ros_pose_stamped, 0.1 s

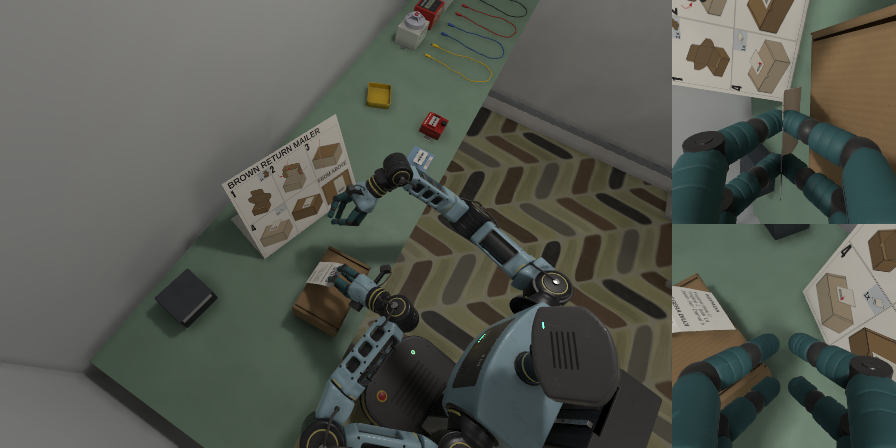R 624 -41 211, 30 64 -71, 90 -43 0, 5, tips 18 -11 131, 19 11 131, -19 11 131, -19 -11 131. L 516 82 187, 83 -4 -56, -56 -11 -82, 0, tips 19 4 129, 19 -6 130, -19 -6 131, -19 3 130. Base. Camera 372 364 1094, 24 -39 -89, -76 -65 8
right_pose: {position: {x: 0.6243, y: -0.0411, z: 0.2110}, orientation: {x: -0.781, y: -0.495, z: -0.323, w: 0.204}}
right_gripper: {position: 0.0054}
right_thumb: {thumb_x: 0.0183, thumb_y: -0.0106, thumb_z: 0.1311}
right_index: {index_x: 0.0186, index_y: 0.0110, index_z: 0.1312}
right_middle: {middle_x: -0.0186, middle_y: 0.0109, middle_z: 0.1312}
right_ring: {ring_x: -0.0186, ring_y: -0.0108, ring_z: 0.1312}
left_pose: {position: {x: 0.5155, y: 0.0824, z: 0.1872}, orientation: {x: -0.651, y: 0.595, z: -0.362, w: 0.301}}
left_gripper: {position: 0.0000}
left_thumb: {thumb_x: 0.0185, thumb_y: 0.0041, thumb_z: 0.1294}
left_index: {index_x: 0.0186, index_y: -0.0057, index_z: 0.1300}
left_middle: {middle_x: -0.0186, middle_y: -0.0064, middle_z: 0.1307}
left_ring: {ring_x: -0.0186, ring_y: 0.0033, ring_z: 0.1296}
base: {forward: 0.0000, left: 0.0000, turn_left: 0.000}

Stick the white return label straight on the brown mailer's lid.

right_pose: {position: {x: 0.6243, y: -0.0415, z: 0.2109}, orientation: {x: -0.781, y: -0.495, z: -0.322, w: 0.204}}
right_gripper: {position: 0.0053}
right_thumb: {thumb_x: 0.0183, thumb_y: -0.0108, thumb_z: 0.1312}
right_index: {index_x: 0.0186, index_y: 0.0110, index_z: 0.1306}
right_middle: {middle_x: -0.0186, middle_y: 0.0105, middle_z: 0.1307}
right_ring: {ring_x: -0.0186, ring_y: -0.0115, ring_z: 0.1309}
left_pose: {position: {x: 0.5011, y: 0.0599, z: 0.1866}, orientation: {x: -0.656, y: 0.592, z: -0.361, w: 0.298}}
left_thumb: {thumb_x: 0.0185, thumb_y: -0.0179, thumb_z: 0.1144}
left_index: {index_x: 0.0186, index_y: 0.0303, index_z: 0.1010}
left_middle: {middle_x: -0.0186, middle_y: 0.0316, middle_z: 0.0987}
left_ring: {ring_x: -0.0186, ring_y: -0.0297, ring_z: 0.1026}
